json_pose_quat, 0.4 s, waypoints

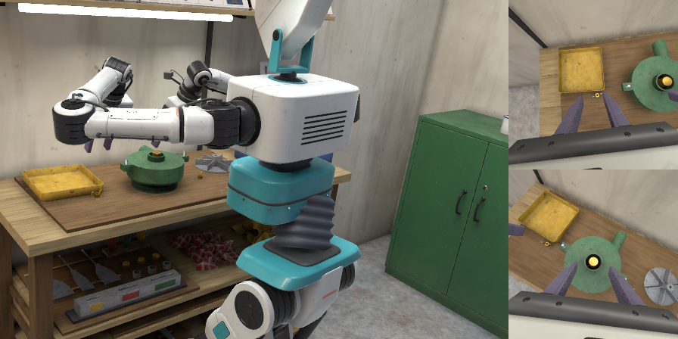R 513 33 175, 41 12 -90, 27 -96 0, 76. L 527 260 182, 37 -2 -93, -6 -100 0, 48. Base. Camera -802 1047 708, 63 -70 -34, -71 -70 12
{"right": {"position": [0.513, 0.033, 0.175], "rotation": [0.032, -0.966, -0.134, -0.217], "gripper": 0.076}, "left": {"position": [0.527, 0.260, 0.182], "rotation": [0.004, 0.982, -0.028, 0.188], "gripper": 0.048}, "base": [0.000, 0.000, 0.000]}

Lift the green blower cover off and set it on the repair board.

{"right": {"position": [0.536, 0.039, 0.122], "rotation": [0.032, -0.966, -0.135, -0.217], "gripper": 0.074}}
